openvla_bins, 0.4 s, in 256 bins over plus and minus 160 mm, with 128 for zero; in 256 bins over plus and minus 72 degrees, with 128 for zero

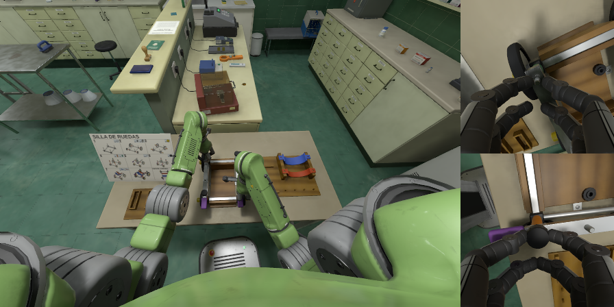R 60 173 696, 0 55 83, 8 -83 55, 20, tips 18 -17 146, 18 19 146, -18 4 142, -18 -5 142. L -133 18 803, 0 56 83, 91 34 -23, 10, tips 18 13 147, 18 -13 147, -18 -13 147, -18 12 146. Base. Head -8 56. Camera 824, 0 -56 -83

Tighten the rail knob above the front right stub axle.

128 130 126 128 138 143 9 128 128 128 128 128 128 128 128 128 128 128 128 126 127 129 128 138 143 19 128 128 128 128 128 128 128 128 128 128 128 128 128 128 128 128 128
